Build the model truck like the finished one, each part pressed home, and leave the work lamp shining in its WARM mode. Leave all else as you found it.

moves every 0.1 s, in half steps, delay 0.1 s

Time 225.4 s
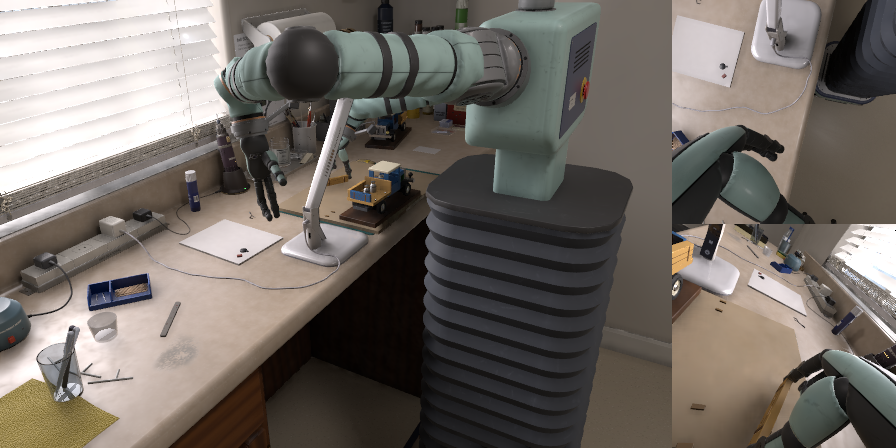C524 R497640624509598483411500454049t513498605i513581606m506538553e582578632 L474591476539557428527418450081t513510603i518411604m503410605e492527432

R503506500
R503504500
R503502500
R503500500
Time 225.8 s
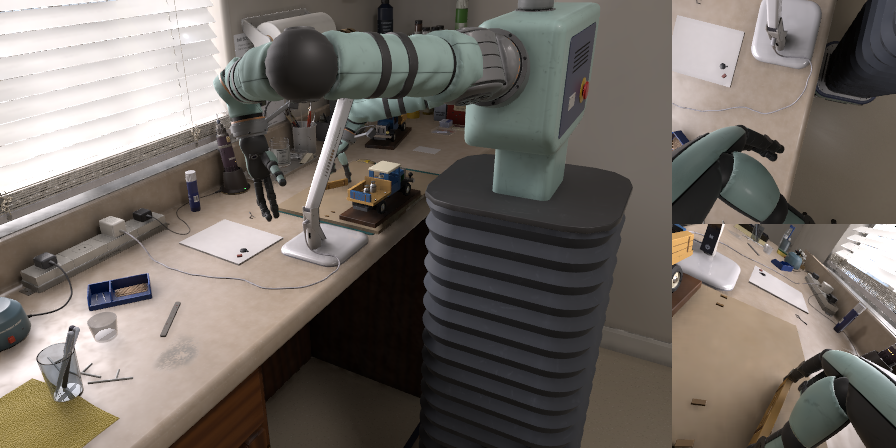C524 R497642624509598483411500454049t513498605i513581606m506538553e582579631 L474591476539557428527418450081t513510603i518411604m503410605e492527432

R503500500499500499500
hold
hold
R503500500t500507501i500493501
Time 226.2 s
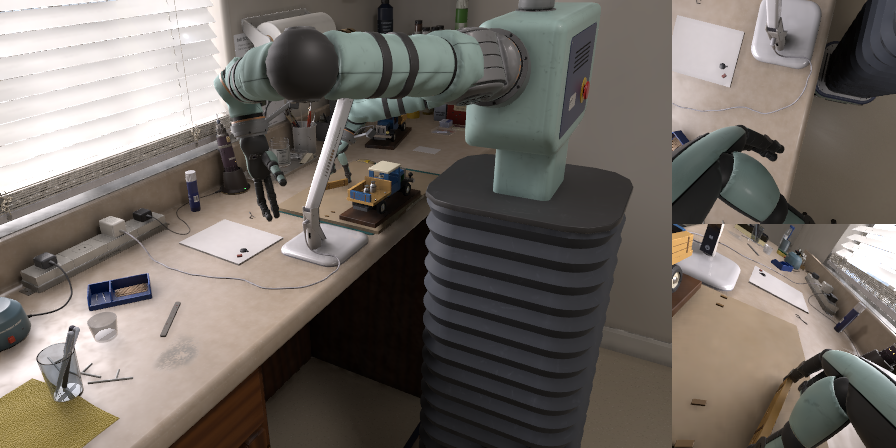C524 R497642624509598483411500454049t513498605i513581606m506538553e581579631 L474591476539557428527418450081t513510603i518411604m503410605e492527432

Rt500503500i500498500
Rt500499500i500501500
Rt500499500i500501500
Rt500498500i500502500
Rt500498500i500502500
Rt500496499i500504499m500500501
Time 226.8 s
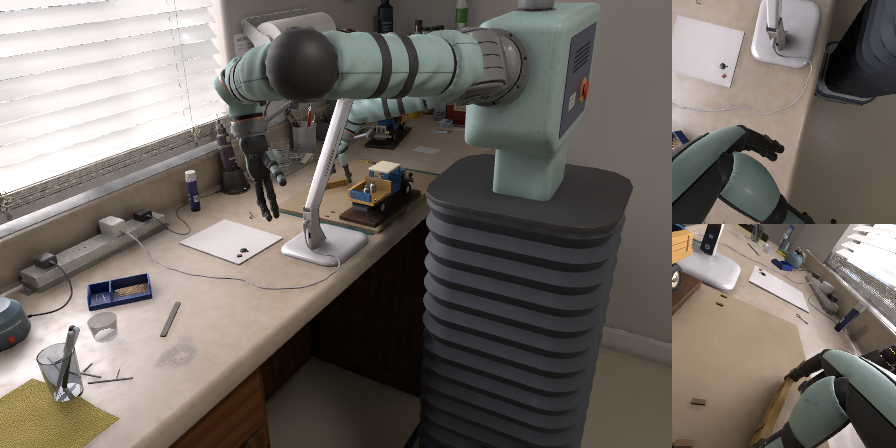C524 R497642624510598483411500454055t513494604i513585605m506538553e581579631 L474591476539557428527418450081t513510603i518411604m503410605e492527432

Ri500504499m500499505
Rt500497500m500499506
Rt500498500m500499506
Rm500500504
Rm500500503
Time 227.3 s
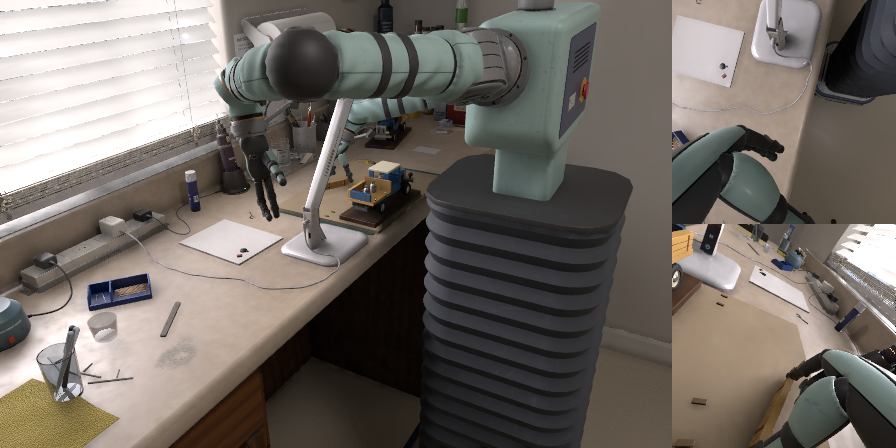C524 R497642624510598483411500454059t513491604i513588604m506536559e581579631 L474591476539557428527418450081t513510603i518411604m503410605e492527432

hold
hold
R503494500
R501482501
R500470503499502501500
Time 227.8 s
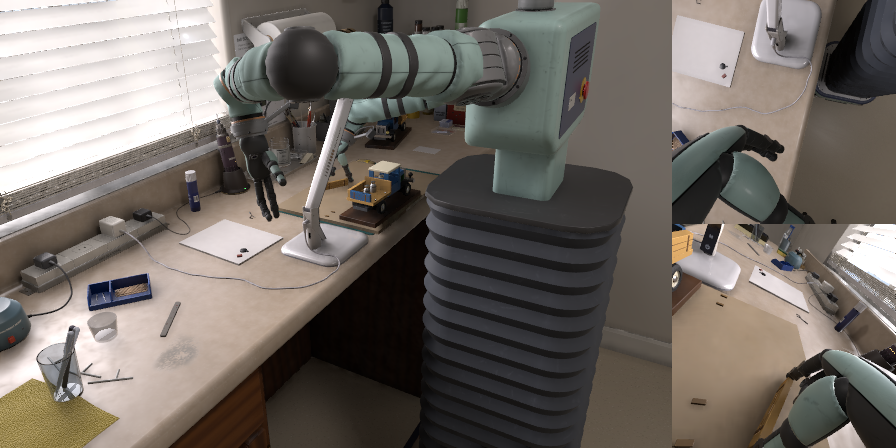C524 R497642624510598483411500454059t513491604i513588604m506536562e581579631 L474591476539557428527418450081t513510603i518411604m503410605e492527432

R503474500499518501500
R506484500499536501500t500502501i500497501
R507488501499554504500t500507501i500492501e546490530
R508490500497566506500t500512501i500488501
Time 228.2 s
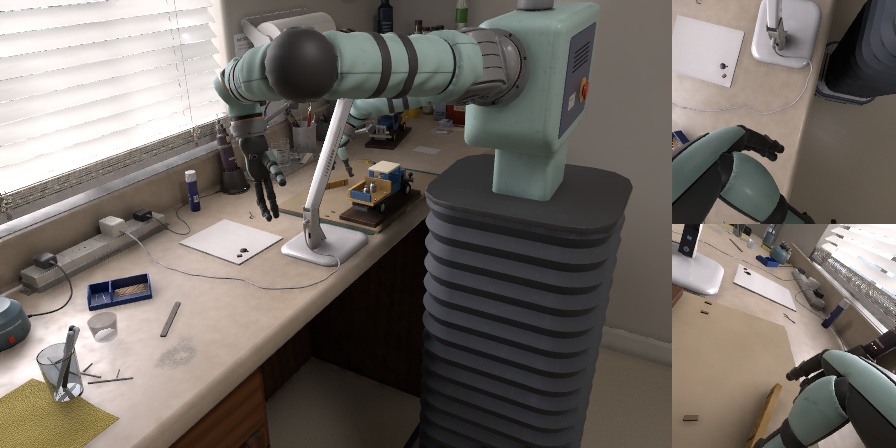C524 R497638625506598481406500467059t513491604i513588604m506536562e586577635 L474591476539557428527418450081t513510603i518411604m503410605e492527432

R510492498497568506500i500488500
R507492496497568506500t500509500i500489500
R504490496499570504500i500489500
R504490501501572501500t500503498i500488500
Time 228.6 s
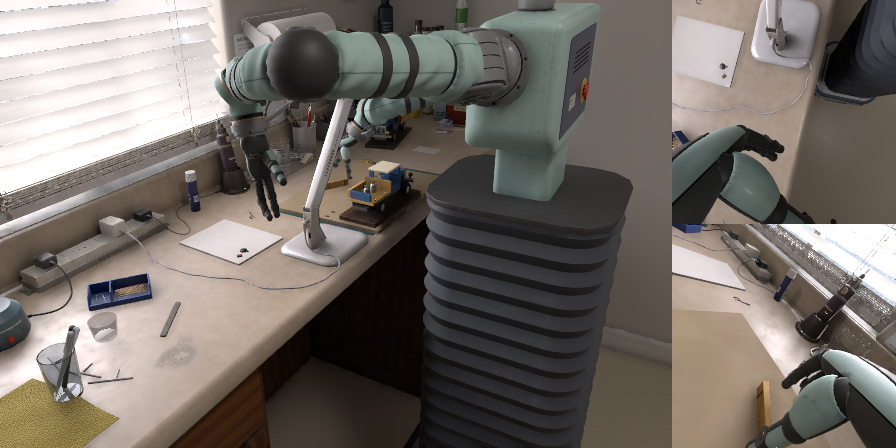C524 R498636624493598480402496517039t513504606i513573605m506536562e595576639 L475591476539557428527418450081t513510603i518411604m503410605e492527432

R504492504501574499500t500507499i500489500
R507496504500572494500t500510500i500492500
R509500503498570493500t500511500i500494500
R509502503498564493500t500511500i500496500
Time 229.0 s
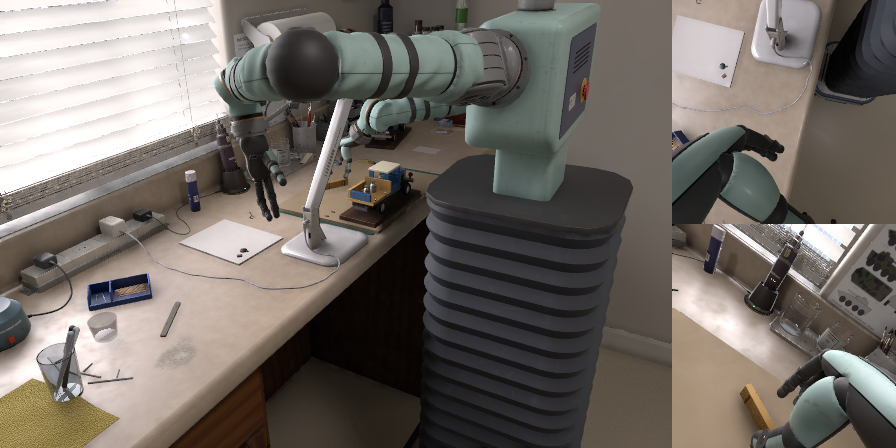C524 R499635625484598486425497566025t513511604i513559606m506536562e596587632 L474591476539557428527418450081t513510603i518411604m503410605e492527432

R507508501499546496500t500502500
R504510498501528499500t500503499i501493498m500500499
R506508500501514499500t500501500i500499500m499500500
R504502501t500504500
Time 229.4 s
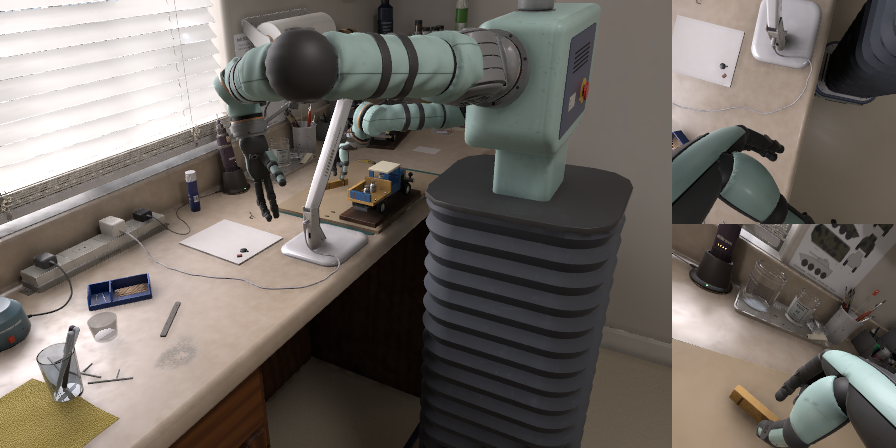C524 R499637625483598491453500588015t513518604i513555605m506536562e592593624 L474591476539557428527418450081t513510603i518411604m503410605e492527432

Rt500504500m500500501
Rt500502500i500498500
R503500500t500502500i500501500
R503510500i500501500
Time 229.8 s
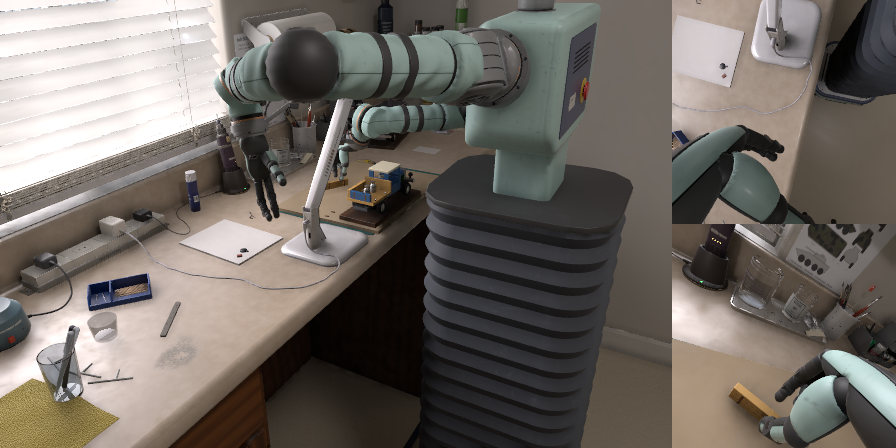C524 R500637625483598492454500589011t513522604i513554606m505536562e592594624 L474591476539557428527418450081t513510603i518411604m503410605e492527432

R503520500
R503516500
R503508500
hold
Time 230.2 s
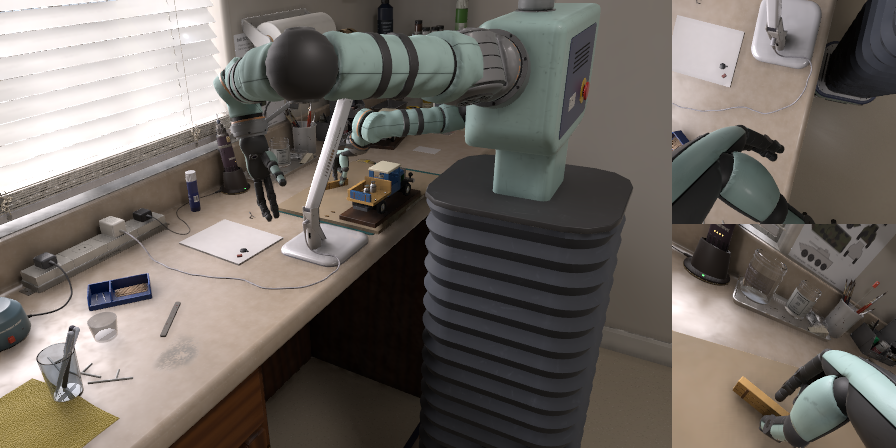C524 R500641625483598492454500589011t513523604i513555606m505536563e592595623 L474591476539557428527418450081t513510603i518411604m503410605e492527432

hold
Rt499502500i500497500
Rt499505500i500494500
hold
Rt500504500i501494500
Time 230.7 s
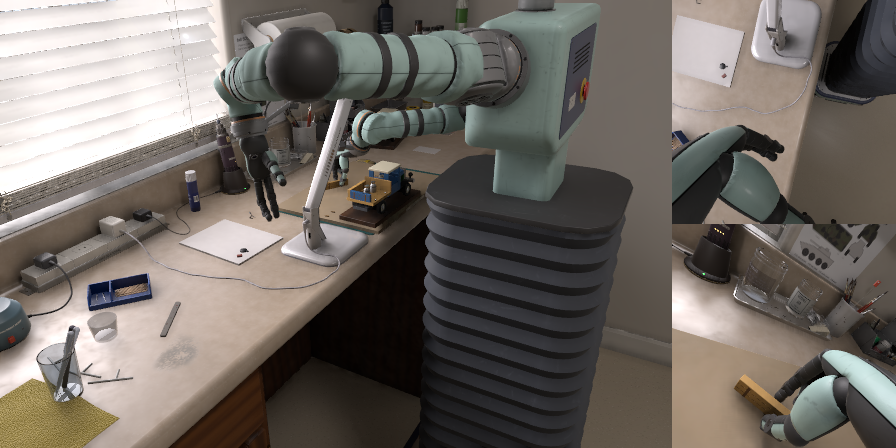C524 R500641625483598492454500589008t513525604i513553606m505536563e592595623 L474591476539557428527418450081t513510603i518411604m503410605e492527432

Rt500504500i501494500
Rt500504500i501494500
Rt500504500i500495499
Rt501503499i501495498
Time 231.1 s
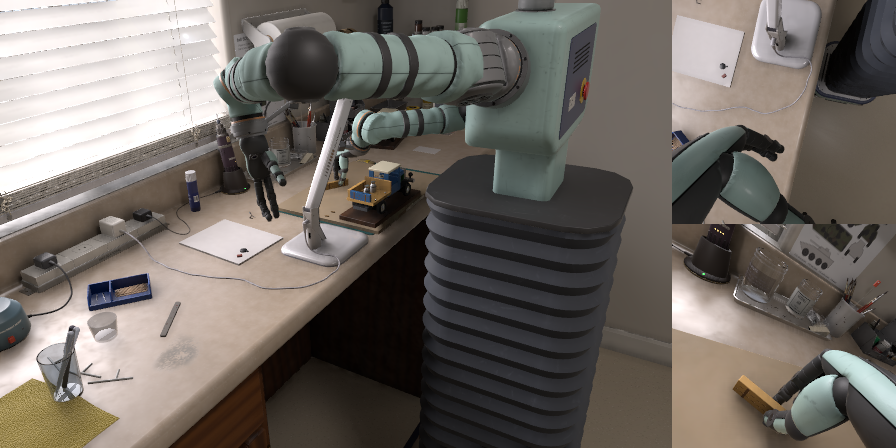C524 R500641625483598492454500589000t513529605i514547606m505536563e592595623 L474591476539557428527418450081t513510603i518411604m503410605e492527432

Rt501507497i501491496m500500498
Rt501510496i502490496m500500497
R503496500
R504486496501498501500t501510497m500500497
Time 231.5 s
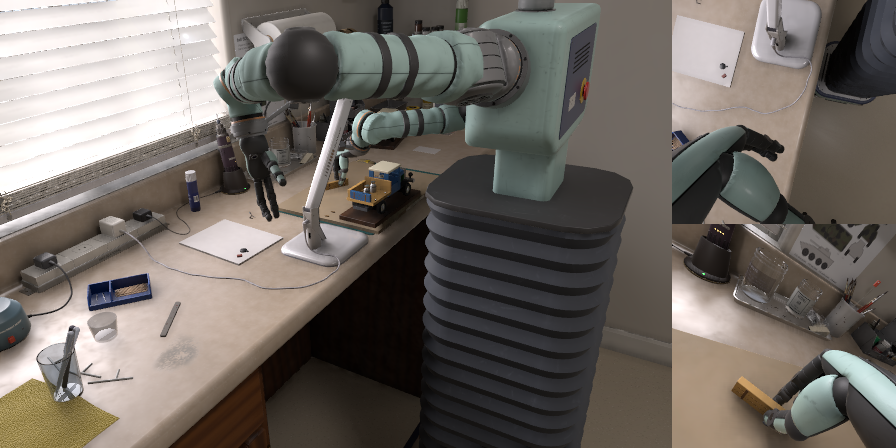C524 R500641625483598492454500589000t513529604i514545605m506536560e592595623 L474591476539557428527418450081t513510603i518411604m503410605e492527432

R507472490503494503500m500500497
R513462466507486507500
R519456440512480511500m500500497
R518450426513474512500e520504502
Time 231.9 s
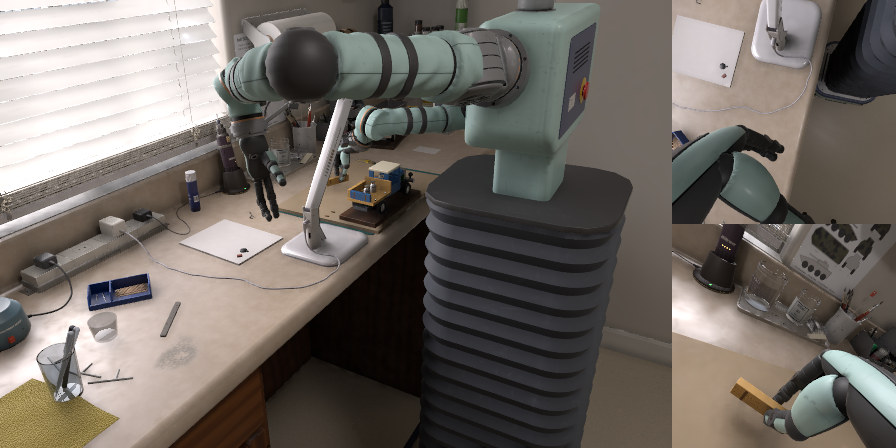C524 R501635620480598494448494585000t513530604i514545605m506536557e596596623 L474591476539557428527418450081t513510603i518411604m503410605e492527432

R517442419510470513500e510500504
R517440416506470508500m500500498e503500500
R517442416503472506500e496502496
R518440418501474501500e487502490
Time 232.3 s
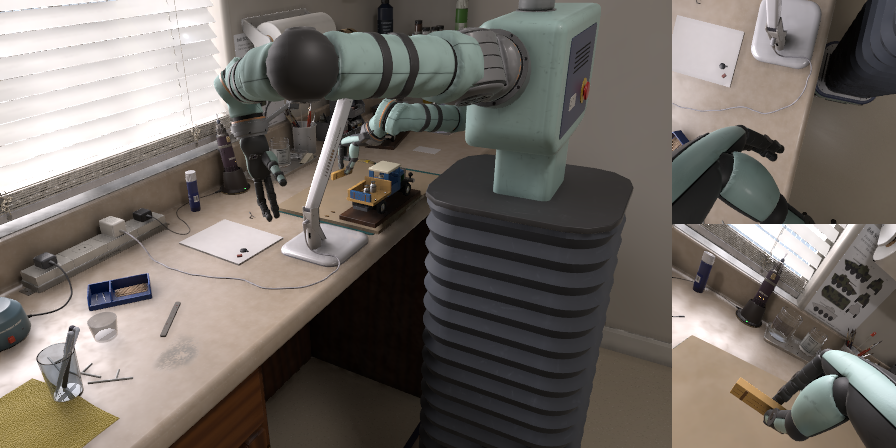C524 R504625604474596497433484573000t513530604i514545605m506536555e597596623 L475591476539557428527418450081t513510603i518411604m503410605e492527432

R524440420499476499500m500501499e481506485
R534442422497478494500e480510478
R542446424496482490500e480516466
R551460432493488487500e488524458
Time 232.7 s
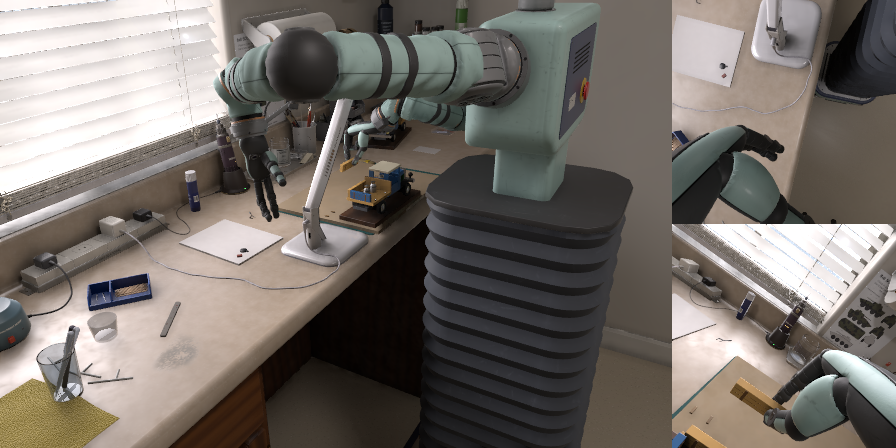C524 R509612586475597492421485559000t513530604i514545605m506537553e594598620 L474591476539557428527418450081t513510603i518411604m503410605e492528432

R560480444493492485500e500530453
R560506461494496486500
R555532475495500487500
R542556488496504490500
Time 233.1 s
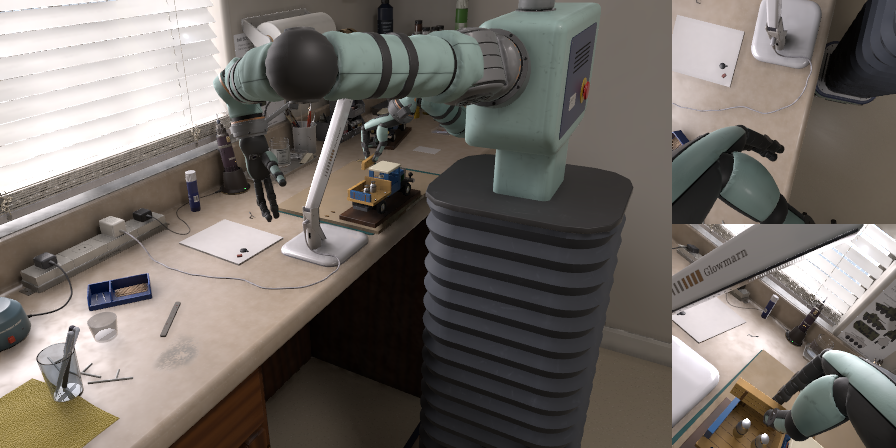C524 R521608573485598486416495554000t513530604i514545605m506537553e595604611 L474591476539557428527418450081t513510603i518411604m503410605e492527432

R528568497497504494500e539502518
R514558500e523494522
R504540501
R501520501
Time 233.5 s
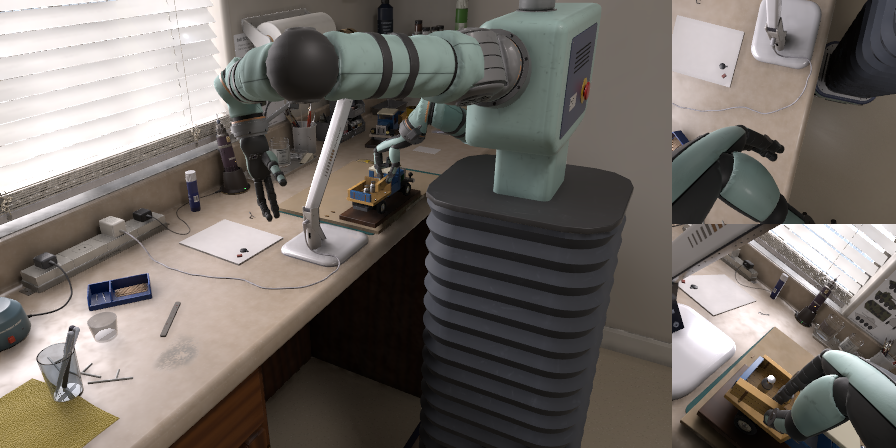C524 R528621571489598485417500556000t513530604i514545605m506537553e603605613 L475591476539557428527418450081t513510603i518411604m503410605e492528432

hold
hold
hold
Rt502510497m500500499
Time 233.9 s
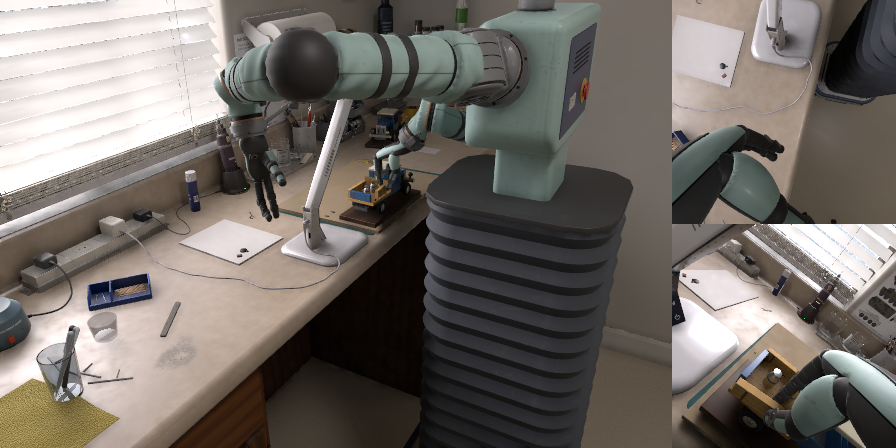C524 R528624571490598484417500556000t513530604i514545605m506537553e604605614 L474591476539557428527418450081t513510603i518411604m503410605e492527432

hold
R501498501500506500500
R499502504504516501500
R497504506504516501500
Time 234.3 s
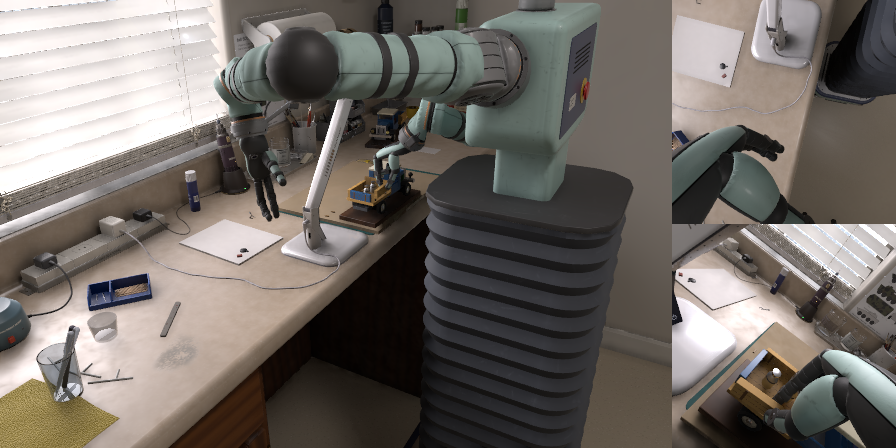C524 R527625572489598486421499561000t513530604i514545605m506537552e604606611 L474591476539557428527418450081t513510603i518411604m503410605e492527432

R497504506501508501500
R499504504
R499504504
R500504503
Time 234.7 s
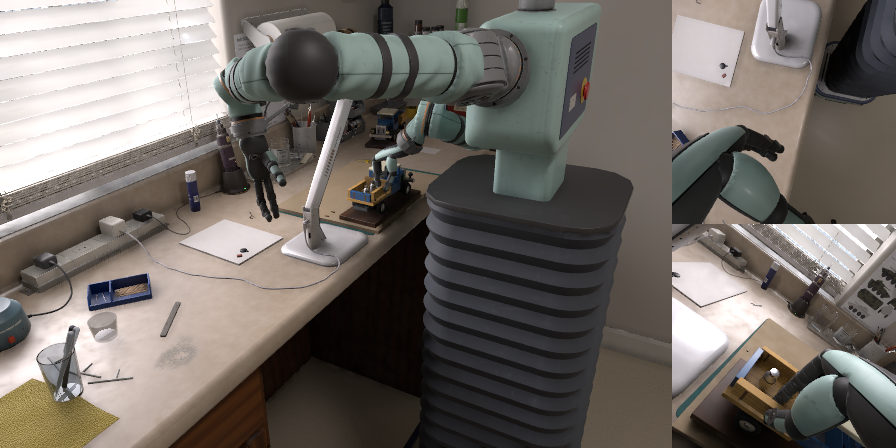C524 R526626573488598487423499564000t513530604i514545605m506537552e604607610 L474591476539557428527418450081t513510603i518411604m503410605e492527432

R501504501
R503504500
R503506500
R503504500
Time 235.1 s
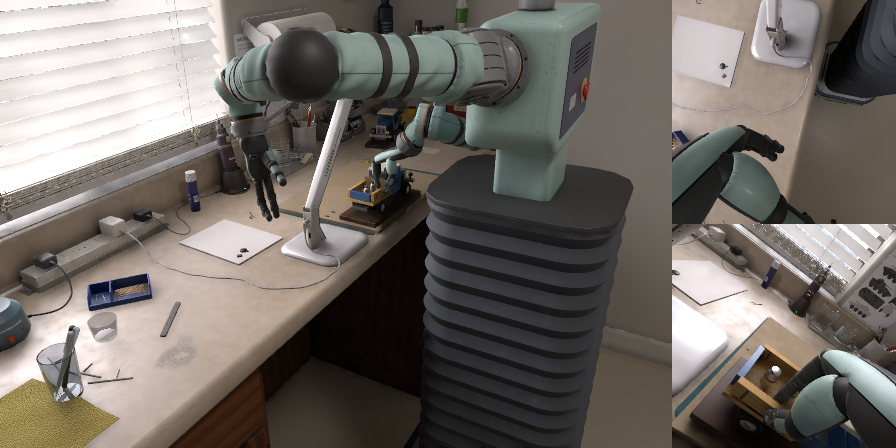C524 R526627573488598487423499564000t513530604i514545605m506537552e604606611 L474591476539557428527418450081t513510603i518411604m503410605e492527432

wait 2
Rt501505499i500495499
Rt500501500i500501500
Rt500499500
Rt500498500i500502500
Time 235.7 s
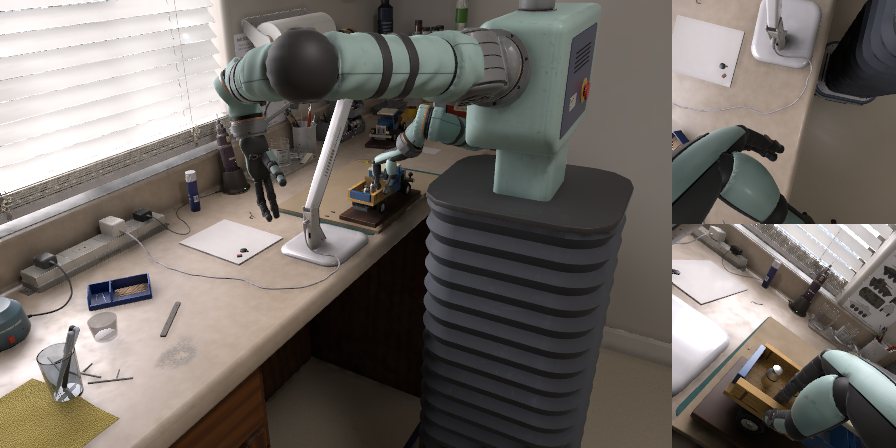C524 R526628573488598487423499564000t513529604i514546606m506537552e604606611 L474591476539557428527418450081t513510603i518411604m503410605e492528432

Rt500498500i500502500
Rt500497500i500503500
R504498501
Rt500499500i499504500m500500502
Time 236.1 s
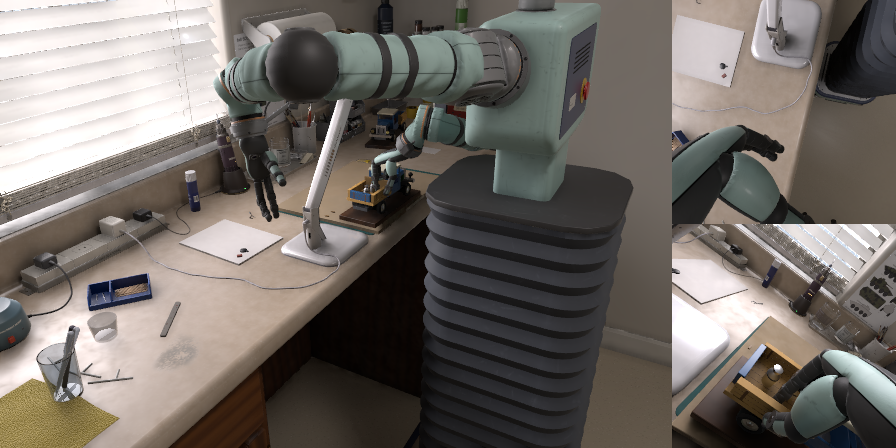C524 R526628573488598487423499564004t512526605i514548606m506537552e604606611 L474591476539557428527418450081t513510603i518411604m503410605e492528432

Rt500501500m500499506
Rm500499504
R501486501m500498504
R501468501500502500500m500500505e491500495
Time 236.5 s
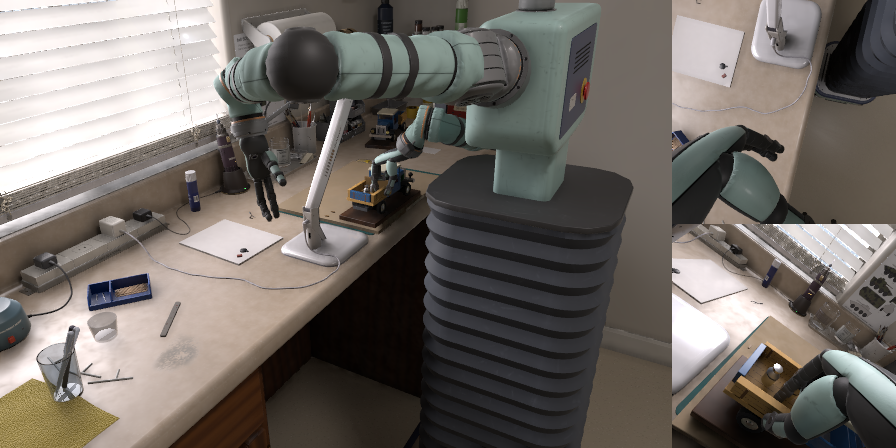C524 R526628573488598487423499564006t512526605i513552606m506536557e604607611 L474591476539557428527418450081t513510603i518411604m503410605e492527432

R497458492494504503500
R485456472486510509500
R467472454475518515500
R447496443467528523500e471512455
